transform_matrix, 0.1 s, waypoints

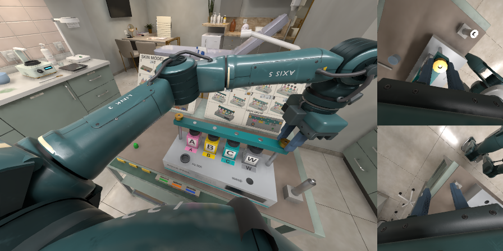R 348 -352 225, 0 0 -100, -76 65 0, 43. L 415 -145 202, 0 0 -100, -93 -35 0, 29. Base. Camera 107 30 476, 68 26 -68, 36 -93 0
right matrix: -0.651 -0.759 0.002 0.348 -0.759 0.651 -0.002 -0.352 0.000 -0.003 -1.000 0.225; gripper: 0.043
left matrix: 0.355 -0.935 0.003 0.415 -0.935 -0.355 0.000 -0.145 0.001 -0.002 -1.000 0.202; gripper: 0.029
base: 0.000 0.000 0.000

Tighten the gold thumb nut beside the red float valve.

right matrix: -0.651 -0.759 0.005 0.349 -0.759 0.651 -0.003 -0.351 -0.001 -0.006 -1.000 0.225
left matrix: 0.345 -0.939 0.003 0.415 -0.939 -0.345 0.000 -0.145 0.001 -0.002 -1.000 0.202; gripper: 0.020
base: 0.000 -0.001 0.000
